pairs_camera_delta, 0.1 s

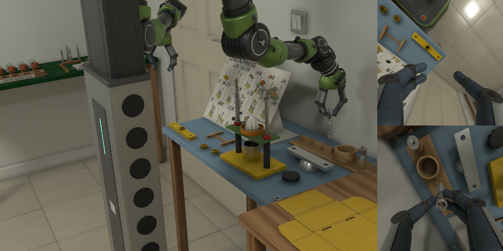R 484 -44 1562, 7 93 37, -98 14 -16, 9, tips 0 -14 145, 12 12 147, -12 12 147. L -103 -238 1845, 6 93 37, -91 -10 40, 49, tips 0 33 145, 12 -32 146, -12 -32 146. Base. Camera 732, -7 -93 -37

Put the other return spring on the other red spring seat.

R: position x=-44 y=-34 z=-31 rotation rx=+0.1 ry=+2.3 rz=+1.0 grip=-9 thumb thumb_x=+0 thumb_y=+11 thumb_z=-4 index index_x=+0 index_y=-11 index_z=-4 middle middle_x=+0 middle_y=-8 middle_z=-3 | L: position x=+0 y=+0 z=+0 rotation rx=+0.0 ry=+0.0 rz=+0.0 grip=+1 thumb thumb_x=+0 thumb_y=+0 thumb_z=+1 index index_x=+0 index_y=+0 index_z=+0 middle middle_x=+0 middle_y=+0 middle_z=+0 | base forward=+0 left=+0 turn_left=+0.0
